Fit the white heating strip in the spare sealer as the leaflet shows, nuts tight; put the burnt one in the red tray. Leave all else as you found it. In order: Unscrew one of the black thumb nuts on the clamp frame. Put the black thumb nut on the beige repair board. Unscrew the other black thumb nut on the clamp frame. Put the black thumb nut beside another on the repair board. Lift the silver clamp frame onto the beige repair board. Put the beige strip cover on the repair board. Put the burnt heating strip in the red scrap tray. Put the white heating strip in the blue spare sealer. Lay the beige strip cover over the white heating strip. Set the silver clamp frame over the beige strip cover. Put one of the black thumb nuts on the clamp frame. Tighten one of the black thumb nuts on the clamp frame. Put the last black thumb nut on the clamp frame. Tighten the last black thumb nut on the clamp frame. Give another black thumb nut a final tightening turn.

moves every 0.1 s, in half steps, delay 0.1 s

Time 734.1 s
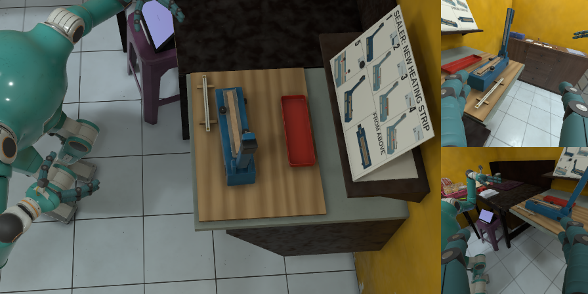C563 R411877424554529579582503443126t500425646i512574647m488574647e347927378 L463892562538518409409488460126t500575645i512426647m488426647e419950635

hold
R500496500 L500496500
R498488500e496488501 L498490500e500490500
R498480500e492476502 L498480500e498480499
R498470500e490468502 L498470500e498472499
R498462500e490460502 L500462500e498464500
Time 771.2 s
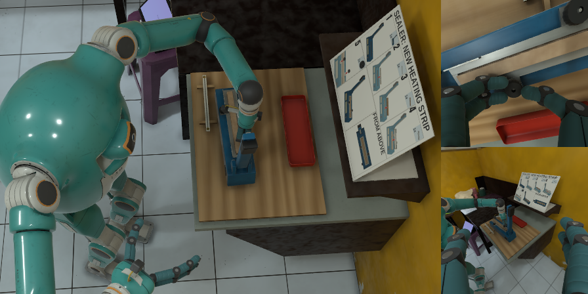C563 R479817354554529579582503443126t500425646i512574647m488574647e407862315 L532930483500600499517501599016t500517629i512484631m488484631e498883549

L500496502502478500500
L500490502500496500500
L500486502
L502484501t500494497m500507496
L502484501t500493497i500508496m500508496
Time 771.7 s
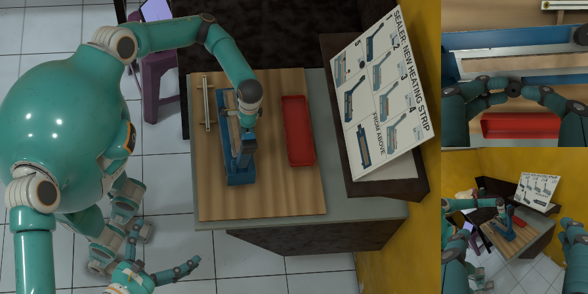C563 R479817355554529579582503443126t500425646i512574647m488574647e407862315 L532928484500600500498500600016t500517629i512484631m488484631e498884549

L500488502
Lt500496498i500506497m500506497
hold
hold
L501492498500518500500m500505497
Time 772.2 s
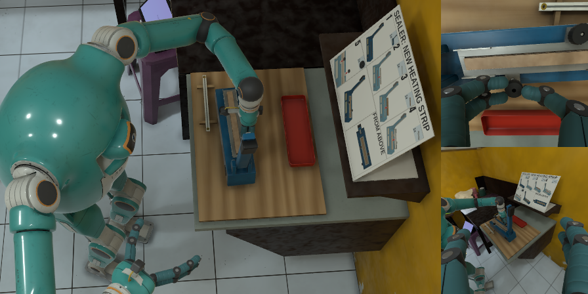C563 R479817355554529579582503443126t500425646i512574647m488574647e407862315 L532926484500600500499500600016t500518629i512484631m488484631e498883549

L506484499500538500500e515464505
L524484497500558500500e520458499
L544492494500572502500
L554496492500580502500t500495498
L555500491500584500500t500494497i500507496m500506496
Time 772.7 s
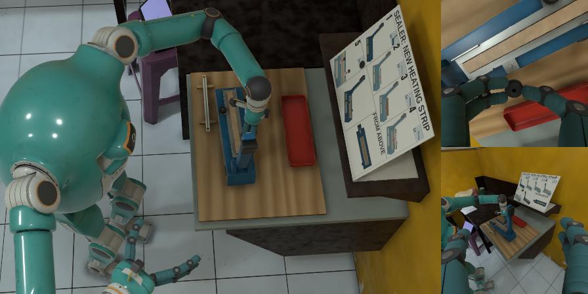C563 R479817355554529579582503443126t500425646i512574647m488574647e407862315 L539923483499600500545500589016t500518629i512484631m488484631e502876548

L551504490500584498500t500493497m500507496
L545508492500582498500i500508496
L538516495500582500500
L532524495500584500500
L521534495500584500500
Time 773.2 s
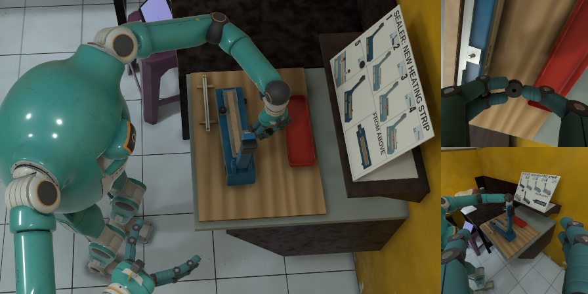C563 R479817355554529579582503443126t500425646i512574647m488574647e407862315 L552926481499600500595500531016t500518629i512484631m488484631e507873541

L514542497500582498500
L506550501498584499500
L502554500498582500500
L500554500500580500500
L500552500500576500500
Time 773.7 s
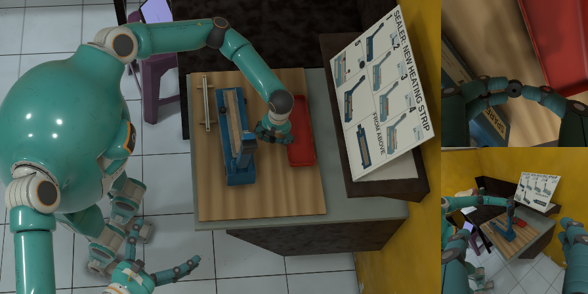C563 R479817355554529579582503443126t500425646i512574647m488574647e407862315 L554939480499600500589500455016t500518629i512484631m488484631e507875538

L498540500500556500500
L498530500500536498500
L500522500500518498500t500494497i500507496m500506496
L500520500t500495498i500505497m500505497
hold
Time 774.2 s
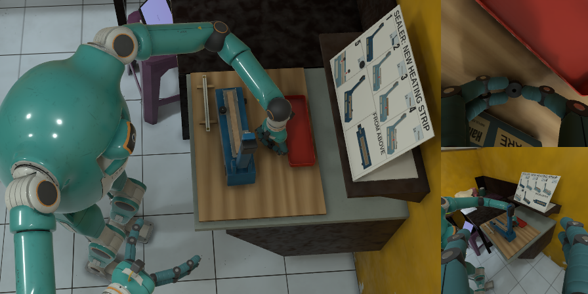C563 R479817355554529579582503443126t500425646i512574647m488574647e407862315 L554948480500600500565500424016t500518629i512484631m488484631e507878537

L500504500
hold
hold
L500500500500498500500t500497499i500504498m500504498
L500500500500496500500t500499499i500501499m500501499
L500500500500498500500t500501500i500499500m500499500
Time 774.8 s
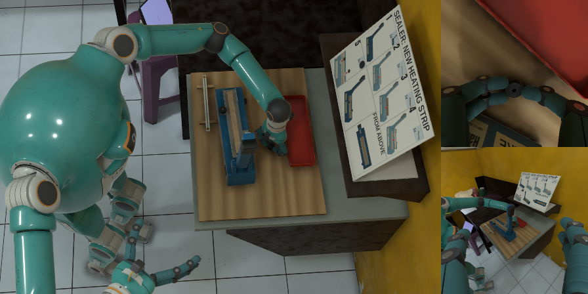C563 R479817355554529579582503443126t500425646i512574647m488574647e407862315 L554949480500600500566500425017t500518629i512484631m488484631e507879537

L500496500500502500500t500502500i500498500m500498500
L498480500500506500500t500503500i500496500m500496500
L499462502500510500500t500505500i500495500m500495500
L493452504500534500500t500503500
L487450507500562500500i500497500
